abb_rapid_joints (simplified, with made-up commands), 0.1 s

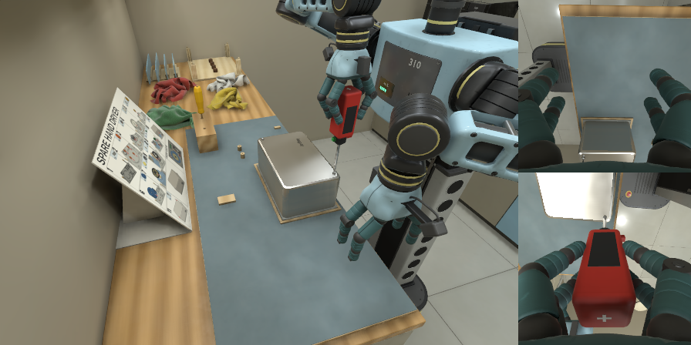R joints 116 6 -83 96 -63 90 88, 328 90 1158, -1 11 -99, -100 -8 0, 36, tips 19 -26 130, 19 26 130, -19 26 130, -19 -26 131. L joints 118 83 -109 123 -82 95 40, 382 333 1041, 0 -1 -100, 100 0 0, 95, tips 18 56 132, 19 -56 131, -19 -56 131, -19 56 131. Torso joints 721. Base. Camera 656 580 1440, -20 -76 -62, -96 28 -3
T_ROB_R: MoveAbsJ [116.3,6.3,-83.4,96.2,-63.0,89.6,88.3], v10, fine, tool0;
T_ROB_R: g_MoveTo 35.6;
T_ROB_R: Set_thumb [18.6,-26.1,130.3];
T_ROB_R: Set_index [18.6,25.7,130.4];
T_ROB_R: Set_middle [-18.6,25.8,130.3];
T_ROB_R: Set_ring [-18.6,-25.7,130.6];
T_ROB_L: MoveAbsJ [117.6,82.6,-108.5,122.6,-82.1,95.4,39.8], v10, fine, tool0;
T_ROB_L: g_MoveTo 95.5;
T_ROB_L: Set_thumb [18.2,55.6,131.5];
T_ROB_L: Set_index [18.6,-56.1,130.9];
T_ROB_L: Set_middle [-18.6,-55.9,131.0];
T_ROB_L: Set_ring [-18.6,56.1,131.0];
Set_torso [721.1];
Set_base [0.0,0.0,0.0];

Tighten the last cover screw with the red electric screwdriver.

T_ROB_R: MoveAbsJ [115.8,6.3,-83.9,96.7,-63.5,89.0,88.5], v20, fine, tool0;
T_ROB_R: g_MoveTo 20.6;
T_ROB_R: Set_thumb [18.6,-7.2,124.3];
T_ROB_R: Set_index [18.6,-3.4,118.3];
T_ROB_R: Set_middle [-18.6,-4.2,117.3];
T_ROB_R: Set_ring [-18.6,4.3,117.7];
T_ROB_L: g_MoveTo 95.6;
T_ROB_L: Set_thumb [18.2,55.8,131.5];
T_ROB_L: Set_middle [-18.6,-56.2,131.0];
T_ROB_L: Set_ring [-18.6,55.3,130.8];
